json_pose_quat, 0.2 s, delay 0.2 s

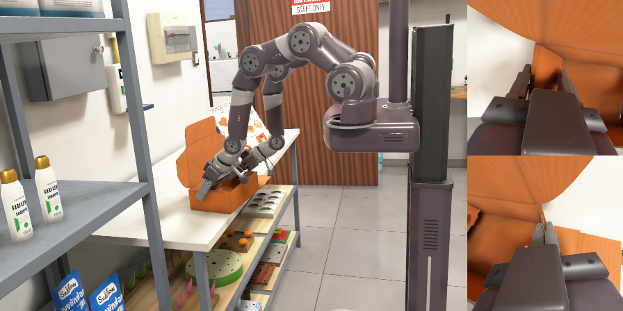R 542 -135 825, 80 23 -56, 27 -96 -2, 6. L 553 94 837, 58 -4 -81, -14 -99 -5, 53. Base. Camera -29 1336 1339, 34 -90 -27, -94 -33 -9
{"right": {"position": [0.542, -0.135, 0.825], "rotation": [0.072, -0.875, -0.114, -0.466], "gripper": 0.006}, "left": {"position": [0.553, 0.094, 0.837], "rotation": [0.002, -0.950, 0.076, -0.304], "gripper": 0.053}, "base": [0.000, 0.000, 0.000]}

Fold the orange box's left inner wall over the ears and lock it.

{"right": {"position": [0.542, -0.135, 0.818], "rotation": [0.069, -0.867, -0.121, -0.479], "gripper": 0.000}, "left": {"position": [0.554, 0.104, 0.818], "rotation": [0.043, -0.947, 0.089, -0.305], "gripper": 0.004}}
